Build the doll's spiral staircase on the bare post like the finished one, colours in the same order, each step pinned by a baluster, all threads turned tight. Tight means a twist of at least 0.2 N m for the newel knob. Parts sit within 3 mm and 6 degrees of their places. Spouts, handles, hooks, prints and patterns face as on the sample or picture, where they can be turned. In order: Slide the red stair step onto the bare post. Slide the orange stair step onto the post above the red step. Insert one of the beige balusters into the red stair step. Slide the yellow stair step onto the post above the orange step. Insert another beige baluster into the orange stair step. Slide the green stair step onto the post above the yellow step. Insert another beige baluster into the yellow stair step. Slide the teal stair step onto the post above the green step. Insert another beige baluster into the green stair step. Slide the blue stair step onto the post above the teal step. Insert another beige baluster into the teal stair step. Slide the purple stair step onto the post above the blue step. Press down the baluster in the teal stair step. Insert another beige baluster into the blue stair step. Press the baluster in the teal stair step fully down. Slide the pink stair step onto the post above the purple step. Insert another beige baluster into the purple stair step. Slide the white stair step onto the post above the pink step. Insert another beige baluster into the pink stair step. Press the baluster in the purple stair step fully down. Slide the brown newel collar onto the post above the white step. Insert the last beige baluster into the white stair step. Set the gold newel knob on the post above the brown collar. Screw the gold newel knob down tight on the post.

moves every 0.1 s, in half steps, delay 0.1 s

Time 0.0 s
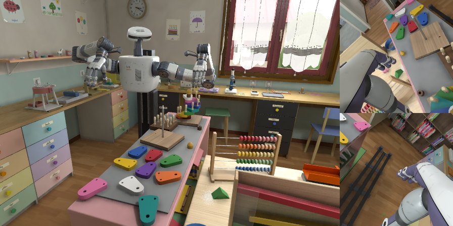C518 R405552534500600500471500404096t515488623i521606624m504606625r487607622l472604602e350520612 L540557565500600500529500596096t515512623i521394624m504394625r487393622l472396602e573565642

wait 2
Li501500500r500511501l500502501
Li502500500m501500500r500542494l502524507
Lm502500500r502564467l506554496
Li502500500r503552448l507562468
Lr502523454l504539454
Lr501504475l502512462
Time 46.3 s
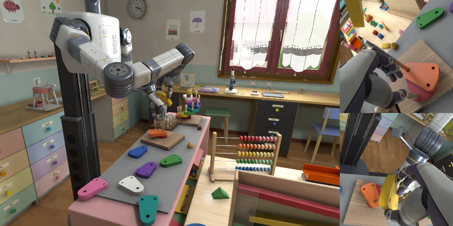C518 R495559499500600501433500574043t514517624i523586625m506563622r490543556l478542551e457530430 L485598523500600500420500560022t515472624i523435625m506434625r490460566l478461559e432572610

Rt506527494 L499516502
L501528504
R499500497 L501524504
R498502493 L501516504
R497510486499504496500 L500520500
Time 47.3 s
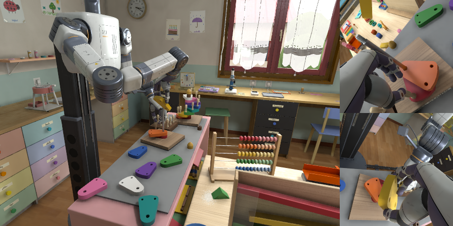C518 R492566492512599502442505581043t516516624i523586625m506563622r490543556l478542551e443536420 L485602523500600499420500561020t516469624i523435625m506434625r490460566l478461559e431572611

R478584454517536459500t503527493 L499526504t499505501
R481586453519536458500 L501518504t499506502
R481588453522536457500 L501502504
R480588455526534458500 L501484504t500507502
R478584460527532459500 L500472511501504498500t500506502
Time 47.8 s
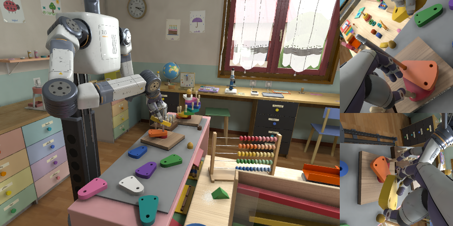C518 R488588481548587508473506596043t516517624i523586625m506563622r490543556l478542551e405542407 L485602523499600500420499561023t514472625i523435625m506434625r490460566l478461559e431572611

R479576463526528463500 L503466520499512497500t501500500
R484568469519520471500 L505476544498532499500t500497499
R490558473513514481500 L511488565500554500500
R495546483508510488500 L516502586500572500500t500498499
R498534489505506491500 L516512593500578500500
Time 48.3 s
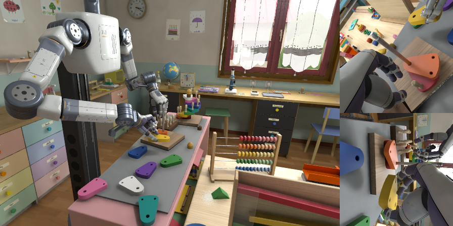C518 R485604472570571511491493599043t516517624i523586625m506563622r490543556l478542551e387544409 L486596533500600501440500580023t515472624i523435625m506434625r490460566l478461559e442560631

R498520493 L511516581499564502500
R498510495 L507516562499544502500
L505514534499524502500
L503510514
R500500500
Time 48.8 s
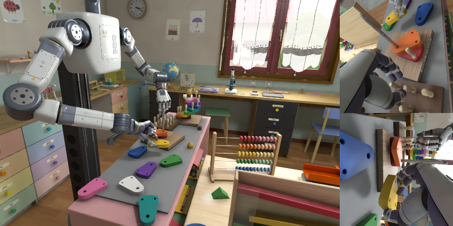C518 R484608471572569511493491599043t516517624i523586625m506563622r490543556l478542551e385546410 L488600549500600500478500598022t515472624i523435625m506434625r490460566l478461559e451543646

hold
L499502502
hold
hold
R500506500
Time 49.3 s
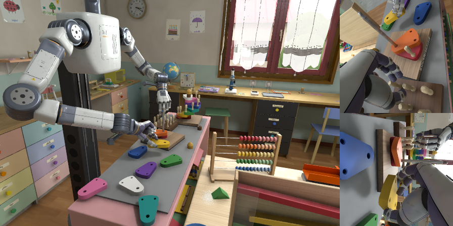C518 R484608471572569511493492599043t516517624i523586625m506563622r490543556l478542551e385546410 L488600549500600500478500598022t515472624i523435625m506434625r490460566l478461559e451543647

R500512500
R500528500499500497500t502527494e500512511
R500540500498498495500
R499546502
R499542502
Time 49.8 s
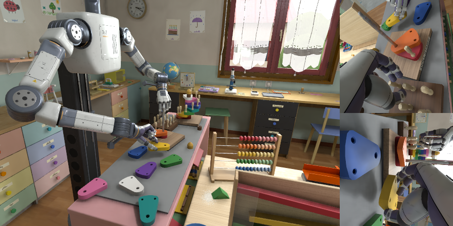C518 R485614471573567511492493599043t514517624i523586625m506563622r490543556l478542551e385550414 L488600549500600500478500598022t515472624i523435625m506434625r490460566l478461559e451543647

R500534500
R498528499
R498518499
R500510500t505527494
R501504498
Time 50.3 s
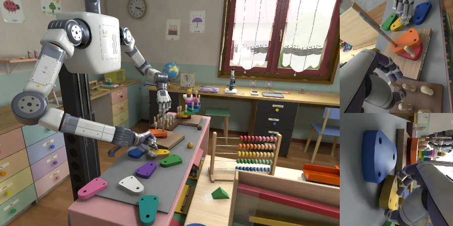C518 R484622471573567511492493599043t514517624i523586625m506563622r490543556l478542551e385553418 L488600549500600500478500598022t515472624i523435625m506434625r490460566l478461559e451543647

hold
R500500500
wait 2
Rt502514498i499487499
R500500500498500499500t499500500i500499500
Rt500498500i500502500m500502500
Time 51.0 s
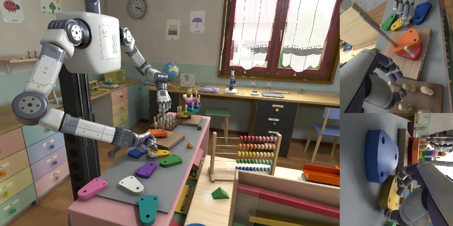C518 R485622471573567511492493599044t515516624i523586625m506563622r490543556l478542551e385554418 L488600549500600500478500598022t515472624i523435625m506434625r490460566l478461559e451543647

R500500500498498499500t500496500i500504500m500505500
Rt501489499i500510500m500518502r500499502l500499501
Rt501485499i500515499m500523503r500500504l501497503
Rt500490500i500508500m500520503r500499504l501498505
R500500500497498501500t500496500i500499500m500511501r500498507
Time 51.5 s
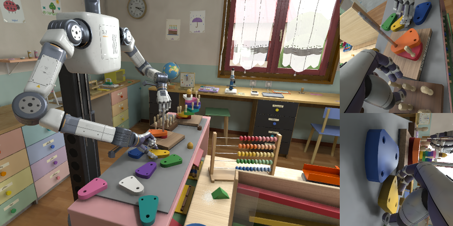C518 R485622471573567511491494599073t515503624i524600625m506583624r490542559l478539553e385553418 L488600549500600500478500598022t515472624i523435625m506434625r490460566l478461559e451543647

Ri500492501m500505501l500500502
Rt500501500i500492500r500499504l500500502
R499498502500500506500r500500502
R499496502500500513500
R500494500498500525500r500500501l501500502
